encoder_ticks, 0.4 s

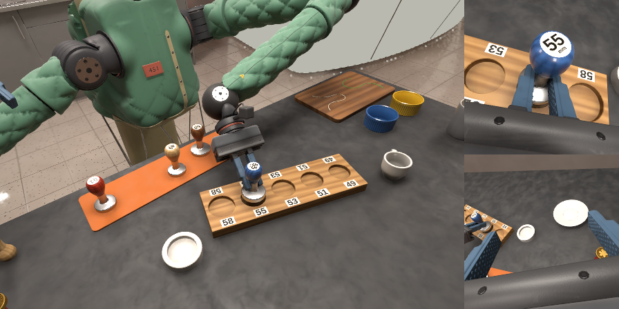R joints 2 69 50 132 -95 83 19, 526 -537 331, 87 21 -44, 23 -97 -1, 110. L joints 108 17 -107 118 38 -67 -83, 731 -178 70, 78 -32 -54, -38 -93 0, 17. Torso joints 489. Camera 1020 -499 528, -56 51 -65, 71 71 -5
2073,2838,2622,3555,972,2987,2266,110,3272,2246,826,3385,2484,1286,1107,17,489

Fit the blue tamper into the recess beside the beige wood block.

2073,2838,2623,3556,972,2988,2266,110,3268,2244,824,3385,2477,1285,1110,0,489
